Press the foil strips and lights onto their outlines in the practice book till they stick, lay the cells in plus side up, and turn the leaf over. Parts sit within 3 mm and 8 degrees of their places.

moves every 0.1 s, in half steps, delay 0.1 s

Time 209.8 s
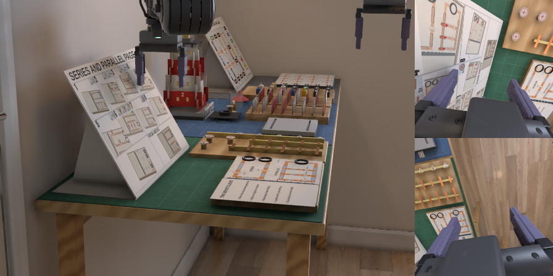C514 R602546638500600500598500479094e610510550 L471569643500600500598500479094e489517554

hold
B500496504
B501486513
B503473525
B505461537
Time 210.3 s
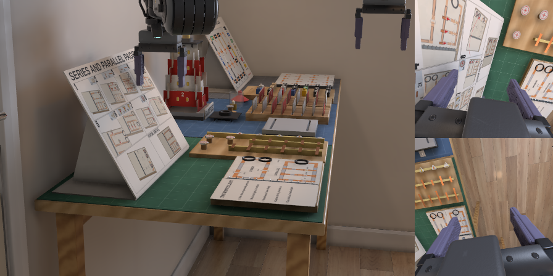C514 R603546639500600500598500481094e612510550 L471569640500600500598500481094e491517553

B506451547
B507444554
B507441558
B508440559
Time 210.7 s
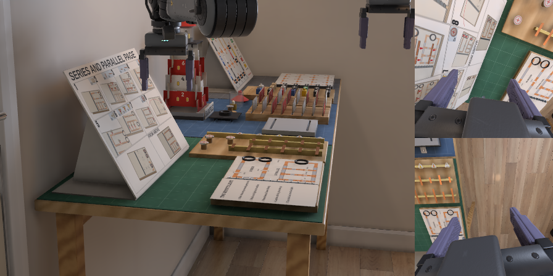C514 R607546644500600500600500496094e627510557 L476569625500600500600500496094e508517543

B508442556
B507447551
B505455543
B503466533
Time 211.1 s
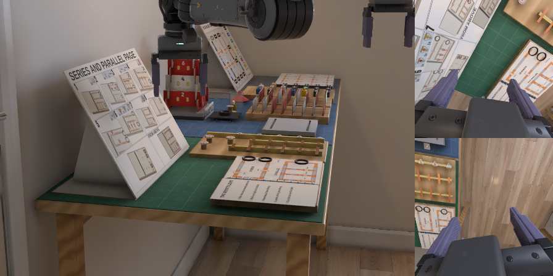C514 R610546650500600500599500513094e645510568 L485569610500600500599500513094e530517534

B502478522
B501491510
B501498505
B502499510
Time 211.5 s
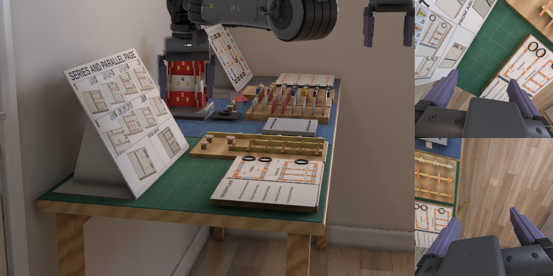C514 R610546652500600500598500519094e652510574 L487569605500600500598500519094e539517531

B503496519
B505493528
B506491536
B507489543
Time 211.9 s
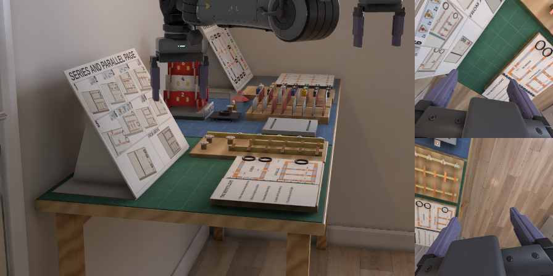C514 R603546654500600500597500525094e650510578 L483569599500600500597500526094e540517528

B509488550
B510487557
B511485562
B512484567
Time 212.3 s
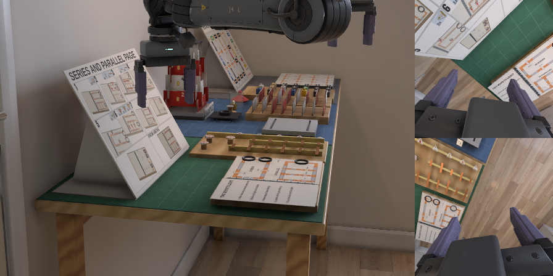C514 R585546656500600500591500541094e645510588 L476569582500600500591500541094e543517522

B513484572
B514483575
B514482577
B514482579
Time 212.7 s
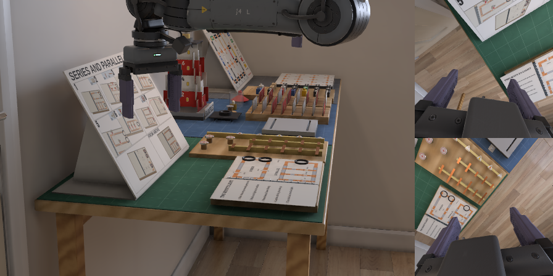C514 R561546654500600500580500560094e634510601 L472569558500600500580500560094e550517515

B514482580
B514482580
B515482579
B514482577
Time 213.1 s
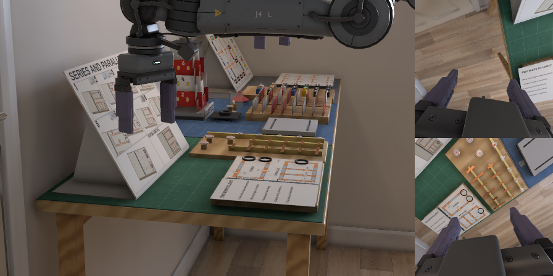C514 R536546646500600500562500578094e620510613 L473569531500600500562500578094e559517509

B513483575
B513484571
B512485566
B511486561
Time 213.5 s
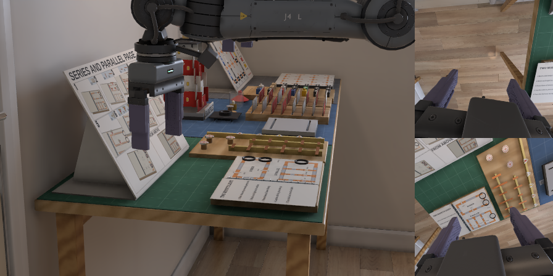C514 R515546633500600500543500590094e604510620 L480569507500600500543500590094e569517505

B510487555
B508489549
B507490542
B506492535
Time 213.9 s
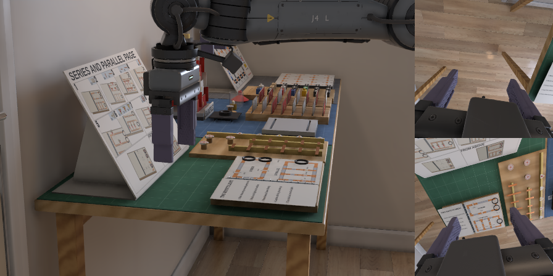C514 R502546622500600500528500596094e591510623 L488569491500600500528500596094e577517504

B505494527
B503496518
B501497510
hold
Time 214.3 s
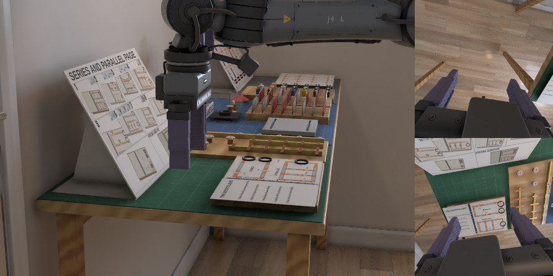C514 R497546615500600500520500598094e585510624 L493569484500600500520500598094e581517503

hold
hold
hold
hold
R500504500 L500504500
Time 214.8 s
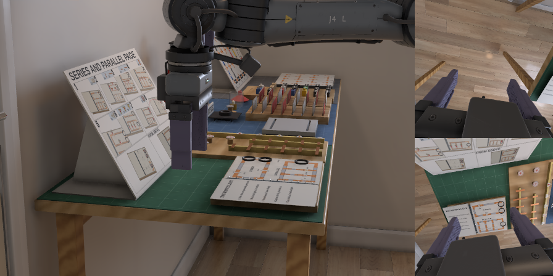C514 R497546615500600500520500598094e585510624 L493569484500600500520500598094e581517503

R500516500e500516500 L500516500e500516500
R500532500e500534500 L500532500e500534500
R502544500e500542500 L502544500e500542500
R500546500e502542500 L500546500e500540500
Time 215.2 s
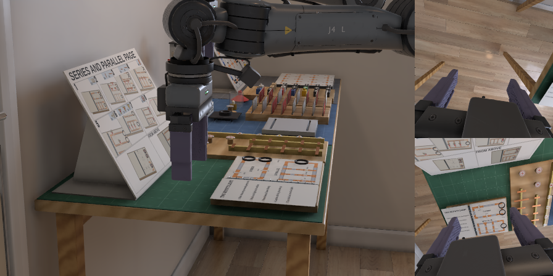C514 R497551615500600500520500598094e585514624 L493574484500600500520500598094e581521503

R500544500e500540500 L500544500e500540500
R500534500e498540500 L500534500e500540500
R500518500e498528500 L500518500e500528500
hold
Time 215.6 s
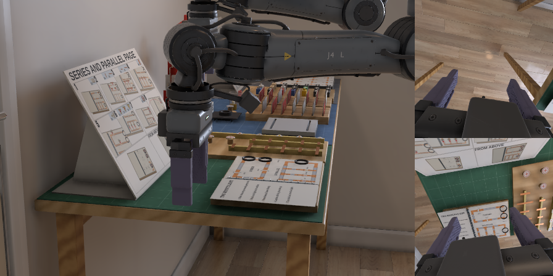C514 R497560615500600500520500598094e585523624 L493583484500600500520500598094e582530503

hold
hold
L500500500
R500502500500500500460
R510504504500500500460
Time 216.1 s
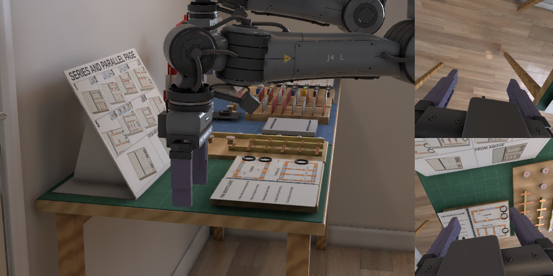C514 R497560615500600500520500598094e585524624 L493583484500600500520500598094e582531503

R524510513500500500460
R547522524
R571534535500500500464
R586540543e588528501
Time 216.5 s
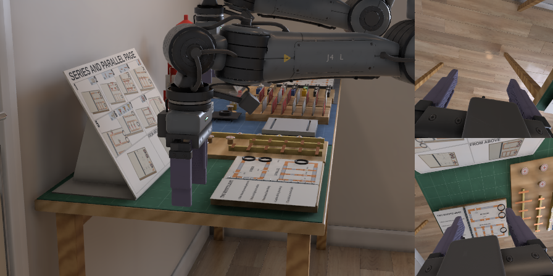C514 R502562618500600500520500598072e591527625 L493583484500600500520500598094e581531503

R586540543
R584538541
R586538543
R586540543
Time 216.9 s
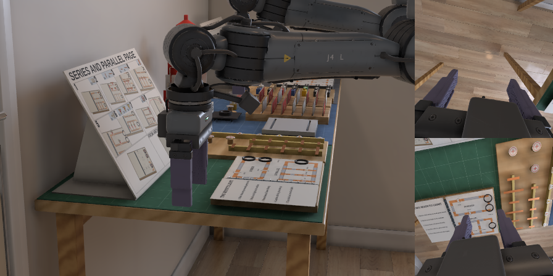C514 R521571628500600500520500598050e610532625 L493583484500600500520500598094e581531503

R586540541
R584538541
R584538543
R582536541
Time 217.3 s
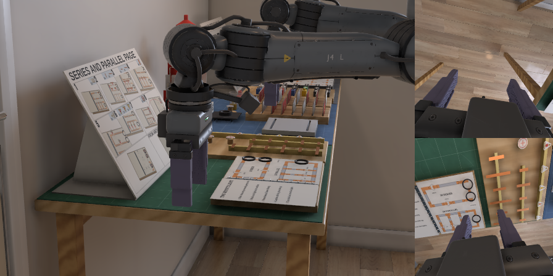C514 R540579637500600500520500598050e630532624 L493583484500600500520500598094e581531503

R577534537
R559528528
R537516519
R518508511
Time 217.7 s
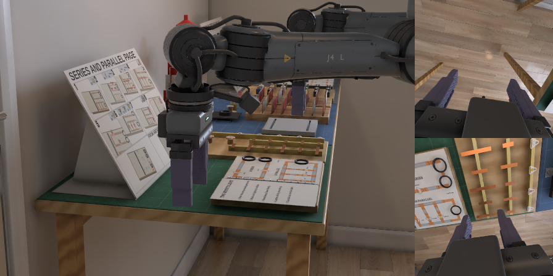C514 R557587645500600500520500598050e643529619 L493583484500600500520500598094e581531503

hold
hold
R498512498
R498528498
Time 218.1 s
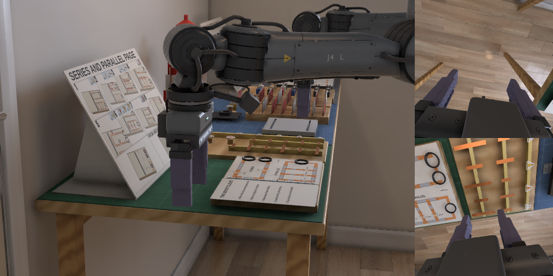C514 R559588646500600500520500598050e645529618 L493583484500600500520500598094e581531503

R496550496
R496566496500502500500
R498570496
R498564496
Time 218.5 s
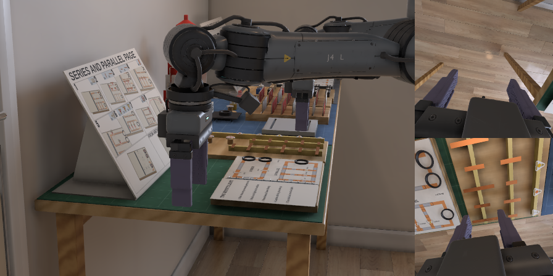C514 R558598646500600500521500598050e644529621 L493583484500600500520500598094e581531503

R498546496
R498528498
R498518498
R500512500
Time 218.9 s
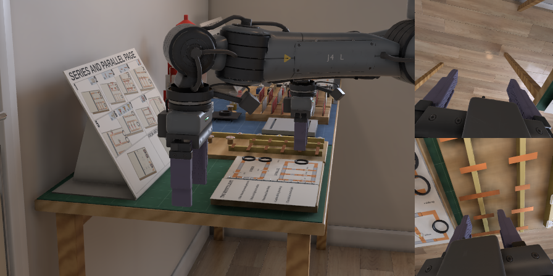C514 R558609645500600500521500598050e643530623 L493583484500600500520500598094e581531503

R500506500
hold
hold
R500500500500500500487
hold
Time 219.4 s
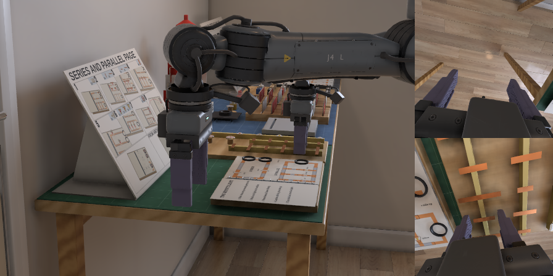C514 R558611645500600500521500598050e642530624 L493583484500600500520500598094e581531503

hold
hold
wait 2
R500498500
R500490500
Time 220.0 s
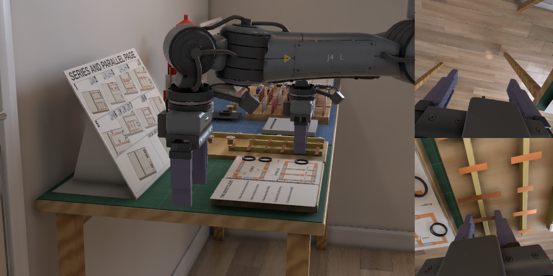C514 R558611645500600500521500598040e642530624 L493583484500600500520500598094e581531503

R500484498
R494482488
R483482471
R470486449
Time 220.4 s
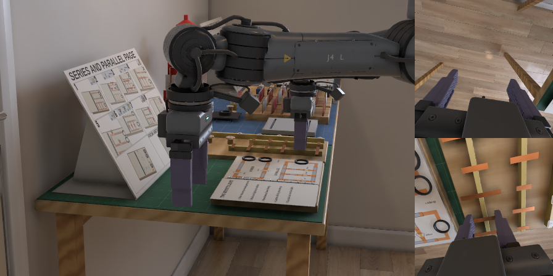C514 R558608644500600500521500598040e643530623 L493583484500600500520500598094e581531503

R461490432
R455494424
R455496422
R455498422
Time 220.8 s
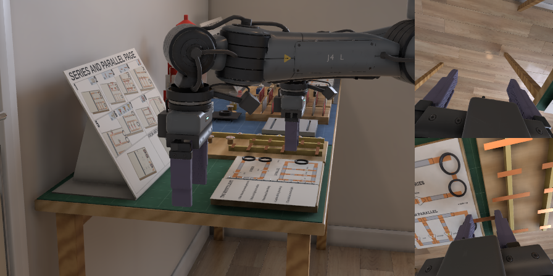C514 R549605630500600500521500598040e638531627 L493583484500600500520500598094e581531503

R455502420
R455504420
R455506422
R457508426
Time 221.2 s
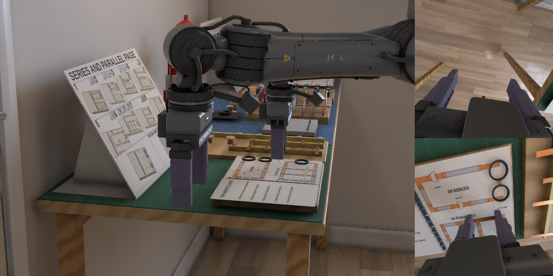C514 R540606612500600500521500598040e627532628 L493583484500600500520500598094e582531503

R463510434
R474514451
R485518471
R494518488
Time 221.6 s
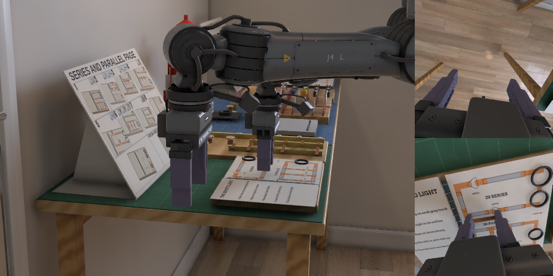C514 R531608598500600500521500598040e616532624 L493583484500600500520500598094e582531503

R498514498
R500508500
hold
hold
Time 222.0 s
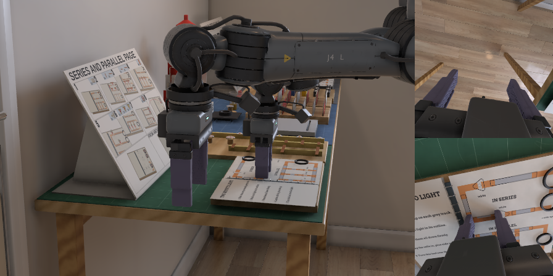C514 R531611597500600500521500598040e614532622 L493583484500600500520500598094e581531503

hold
R500500500500500500510
R500500502
hold
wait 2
